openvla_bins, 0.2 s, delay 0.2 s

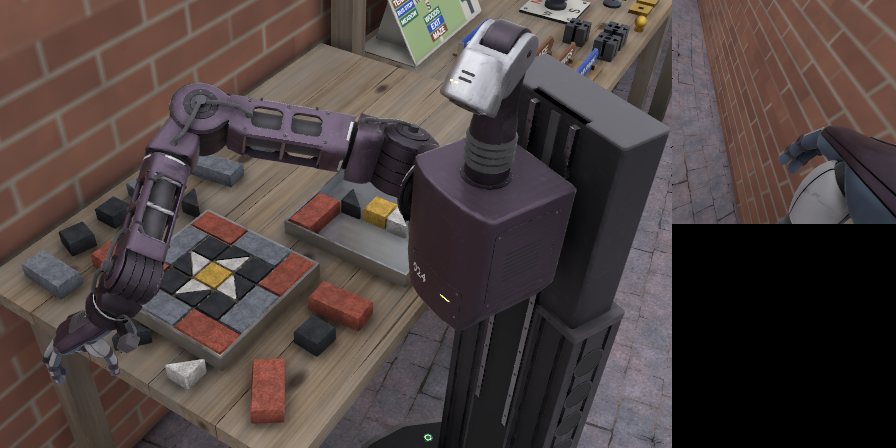R -365 216 1137, 0 75 66, -100 7 -7, 64, tips 13 1 105, 20 77 105, 5 77 105, -8 34 55, -18 33 50. Base. Camera 1002, 0 -76 -65

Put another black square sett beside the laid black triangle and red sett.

124 120 137 128 134 133 202 128 128 128 128 128 128 128 128 128 128 128 128 128 128 128 128 128 128
